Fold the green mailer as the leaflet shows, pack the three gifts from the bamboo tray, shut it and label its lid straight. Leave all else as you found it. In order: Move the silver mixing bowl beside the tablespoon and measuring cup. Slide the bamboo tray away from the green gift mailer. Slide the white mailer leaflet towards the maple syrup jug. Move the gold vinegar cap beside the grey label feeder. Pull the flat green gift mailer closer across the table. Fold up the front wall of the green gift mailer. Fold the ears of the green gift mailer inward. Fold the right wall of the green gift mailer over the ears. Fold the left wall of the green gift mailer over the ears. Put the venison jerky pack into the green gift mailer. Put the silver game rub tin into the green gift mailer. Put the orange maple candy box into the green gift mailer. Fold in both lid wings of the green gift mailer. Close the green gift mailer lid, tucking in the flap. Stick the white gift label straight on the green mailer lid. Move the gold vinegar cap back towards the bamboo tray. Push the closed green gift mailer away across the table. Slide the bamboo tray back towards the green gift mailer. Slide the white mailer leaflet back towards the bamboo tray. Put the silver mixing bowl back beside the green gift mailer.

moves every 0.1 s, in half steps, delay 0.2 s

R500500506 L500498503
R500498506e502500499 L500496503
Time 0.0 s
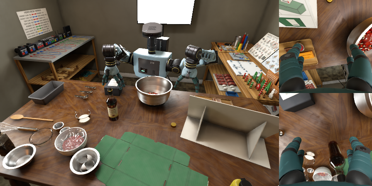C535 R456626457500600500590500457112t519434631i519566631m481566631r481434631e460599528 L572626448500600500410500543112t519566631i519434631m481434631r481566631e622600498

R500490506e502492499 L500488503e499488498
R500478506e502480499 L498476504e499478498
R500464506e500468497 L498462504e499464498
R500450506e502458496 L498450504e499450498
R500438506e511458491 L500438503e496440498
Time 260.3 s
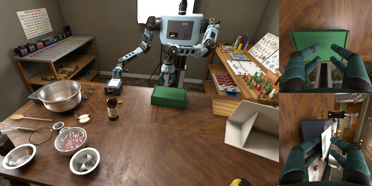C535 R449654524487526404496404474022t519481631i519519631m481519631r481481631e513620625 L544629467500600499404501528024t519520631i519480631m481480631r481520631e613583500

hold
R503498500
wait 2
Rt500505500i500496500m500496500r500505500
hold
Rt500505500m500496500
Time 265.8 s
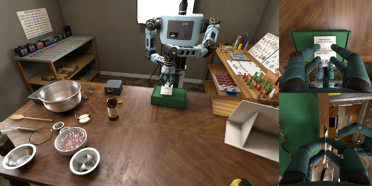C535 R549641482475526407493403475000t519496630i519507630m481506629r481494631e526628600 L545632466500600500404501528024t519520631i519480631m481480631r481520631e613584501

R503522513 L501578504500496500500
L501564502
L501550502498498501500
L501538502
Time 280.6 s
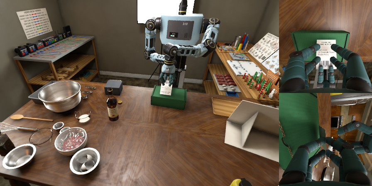C535 R549637485475531408492405470000t518494630i519506631m481506630r481494630e524628601 L544629465500600500403500526024t518520631i519480631m481480631r481520631e612583501

hold
R500498503
L501500502
hold
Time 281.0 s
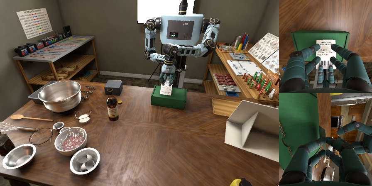C535 R549637485475531408492405470000t518494630i519506631m481506630r481494630e524628601 L544629465500600500403500526024t518520631i519480631m481480631r481520631e612583501

R500500503
L500498503
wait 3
R503506497
R502512493 L501502502
R504518492503502500500 L501512504
R500522494504502499500 L502524506e503504500
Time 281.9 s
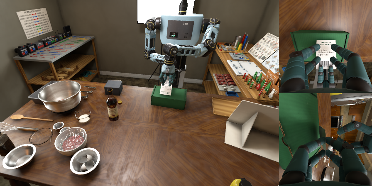C535 R549637485475531408492405470000t519494630i519506631m481506630r481494630e524628601 L544629465500600500403500526024t518520631i519480631m481480631r481520631e611583501

R502524499513500497500 L502534509
R503526503520500493500 L503540510
R502528506529500491500 L503542510
R504530507533500490500 L503542510
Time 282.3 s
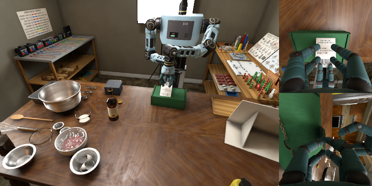C535 R549640484475533409491406468000t518494630i519506631m481506630r481494630e525628600 L544632465500600500403500526024t518520631i519480631m481480631r481520631e612583501

R502528509532500491500 L502542509
R504526507529500491500 L503542510
R504522507522500495500 L503542510
R502516506516500497500 L503540510
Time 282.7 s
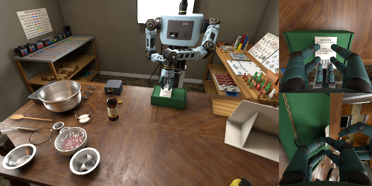C535 R549645484476548415487412454000t518494630i519506631m481506630r481494630e526628598 L544638466500600500403500526024t518520631i519480631m481480631r481520631e612586502

L502530509
R501504504504500499500
hold
hold
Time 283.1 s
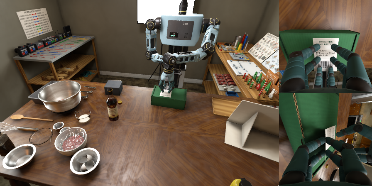C535 R550649485478557421485418445000t518494630i519506631m481506630r481494630e528629596 L545645467500600500403500526024t518520631i519480631m481480631r481520631e613589503

hold
hold
hold
hold
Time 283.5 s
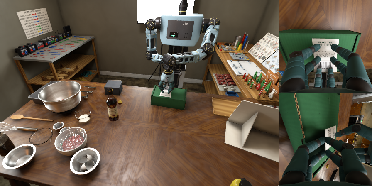C535 R550649485478557421485418445000t518494630i519506631m481506630r481494630e528629596 L545645468500600500403500526024t518520631i519480631m481480631r481520631e613590503

R503498503
hold
hold
L504516507
L505534512
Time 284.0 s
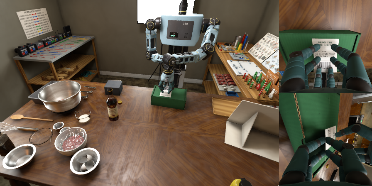C535 R550649485478557421485418445000t518494630i519506631m481506630r481494630e528629596 L545645468500600500403500526024t518520631i519480631m481480631r481520631e613590503

L505542512
L504538507
L501526504
hold
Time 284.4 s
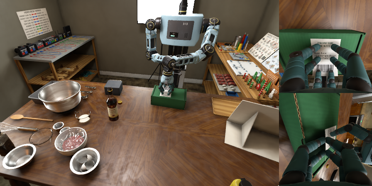C535 R550649485478557421485418445000t518494630i519506631m481506630r481494630e528629596 L545650469500600500403500526024t518520631i519480631m481480631r481520631e613591504

Lr500500501
hold
Lm500501501r500501501
hold
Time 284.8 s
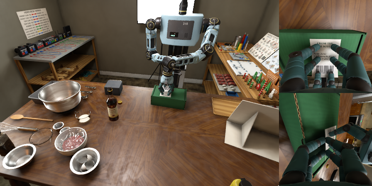C535 R550649485478557421485418445000t518494630i519506631m481506630r481494630e528628596 L545650469500600499403500526024t518520631i519479631m481479630r481519630e613592504

Rt500507497i500489495m500490495r500510495
R501496502t500502499i500496498m500496498r500503498 Li500501500m500501501
R501492502t500499500i500501500m500501500r500499500
R501490502t500497500i500503500m500503500r500497500 Li500502501r500502501
